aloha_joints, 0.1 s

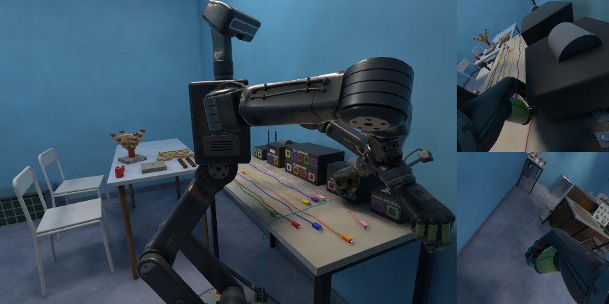R joints 99 44 -125 106 -123 90 -33, 483 -323 100, 12 -5 -99, 25 -97 8, 0, tips 16 42 124, 24 51 126, 6 48 125, -10 41 61, -21 40 55. L joints 79 -1 -109 57 -92 110 10, 467 86 46, 8 15 -98, 61 -79 -7, 9, tips 13 -37 124, 24 -61 126, 4 -61 125, -10 -43 56, -22 -42 51. Torso joints 426. Base. Camera 91 -815 444, -8 97 -24, 100 7 -5
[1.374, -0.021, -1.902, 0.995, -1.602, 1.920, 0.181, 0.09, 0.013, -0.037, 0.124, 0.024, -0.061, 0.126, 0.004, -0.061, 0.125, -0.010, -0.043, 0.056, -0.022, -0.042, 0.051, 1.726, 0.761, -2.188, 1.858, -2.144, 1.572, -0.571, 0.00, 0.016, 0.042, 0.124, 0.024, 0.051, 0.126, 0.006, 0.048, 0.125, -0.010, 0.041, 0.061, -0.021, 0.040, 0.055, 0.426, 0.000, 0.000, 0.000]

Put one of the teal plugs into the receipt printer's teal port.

[1.382, -0.026, -1.907, 0.970, -1.618, 1.920, 0.168, 0.00, 0.018, -0.060, 0.114, 0.022, -0.047, 0.121, 0.005, -0.048, 0.120, -0.010, -0.043, 0.055, -0.021, -0.041, 0.051, 1.725, 0.759, -2.188, 1.854, -2.143, 1.572, -0.573, 0.00, 0.015, 0.044, 0.124, 0.023, 0.048, 0.125, 0.006, 0.048, 0.125, -0.010, 0.041, 0.061, -0.021, 0.039, 0.056, 0.426, 0.000, 0.000, 0.000]
